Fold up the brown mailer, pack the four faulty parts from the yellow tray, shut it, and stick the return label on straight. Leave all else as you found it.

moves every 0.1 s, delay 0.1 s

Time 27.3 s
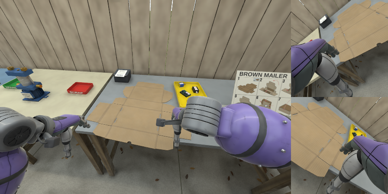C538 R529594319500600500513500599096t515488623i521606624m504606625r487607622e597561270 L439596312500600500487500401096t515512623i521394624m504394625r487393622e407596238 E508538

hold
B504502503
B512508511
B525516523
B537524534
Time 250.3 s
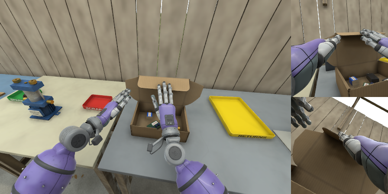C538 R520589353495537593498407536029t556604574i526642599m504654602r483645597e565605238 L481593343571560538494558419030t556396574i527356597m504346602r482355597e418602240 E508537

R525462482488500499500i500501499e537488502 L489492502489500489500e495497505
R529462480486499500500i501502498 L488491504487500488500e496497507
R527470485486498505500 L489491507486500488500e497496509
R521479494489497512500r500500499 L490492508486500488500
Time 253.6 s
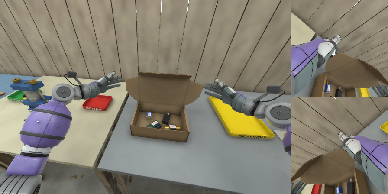C538 R562572350406515531534520592029t556604574i527644597m504654602r483642601e610572240 L474571364599515503506480402030t556396574i527356597m504346602r482355597e420591270 E508537

R474501495 L527501487
R483501487 L514501482
R490502480 L504502477
R490502477r499502497 L502502476i499503503
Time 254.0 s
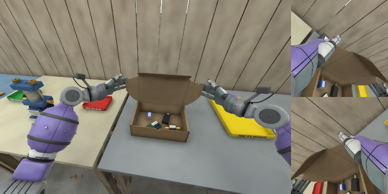C538 R554572347406515532534520592029t556604574i527644597m504654602r483643600e611571237 L483572358599515503506480402030t556396574i527356597m504346602r482355597e421595265 E508537

R486502479499502500500r499502497 L507502476499498500500i499503503
R480500481499504500500r499498502 L513500477499496500500i500502502
R474499483499505501500r499500498 L519499477499495500500i501499498r500502502
R473498486499506501500r500499499 L522498480499494500500r500503503
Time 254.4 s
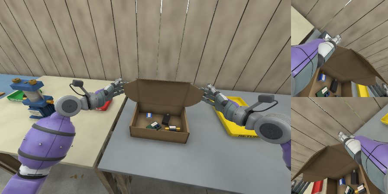C538 R548572339408517537539520590029t556604574i527644597m504654602r482645597e612574231 L485572349598516509512480403030t556396574i526356596m504346602r482353595e421599257 E508537

R482498493500504501500r500500498 L516498488r500503503
R491499498r500500498 L508499495500499500500i500501501
R498500501500500501500r500500497 Lm500501501
R499500500r501501496 Li500501501r501502503
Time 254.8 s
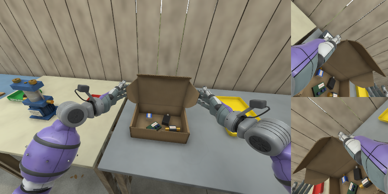C538 R542572337410516542544520587029t556604574i527644597m504654602r482645598e608580231 L490572345598516514517479404030t556396574i527356596m504346601r482355596e424601255 E508537

Ri500501499r501499498 Li500501502
Rr501500500 Li500501502
Ri500500499r500501501 Li500501501r501503503
Ri500499501 Li500500501
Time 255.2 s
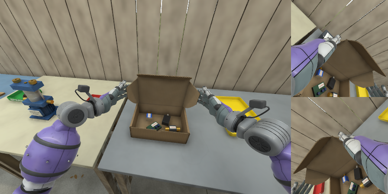C538 R542572337410516542544521587030t556604574i527646594m504654602r483645595e608580231 L490572344598516514517479404030t556396574i527357597m504347602r482355597e424601255 E508537

R496499499r500499502 L504499497500500500500
R485496494500502500500i499498502e490511501 L512496489500497500500r502501502
R474494490500504500500i499497503e480521503 L520494483500495500500i500499499
R470495493500503500500r500498503 L525494485500496499500i500500499r502501501
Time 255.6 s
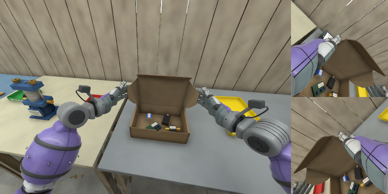C538 R539571335411516543546521586030t556604574i526644596m504654602r482646596e604584231 L493571342597516517520479404030t556396574i527356596m504347602r482355598e428603253 E508537

R472497498i500498502 L525497490i500501500r501502502
R482498500500500500500i501497503 L517499495i500500499
R493499500r500499500 Li500502502r500501500
Ri502498503m501498502r500500499 Lm501502502r499499499
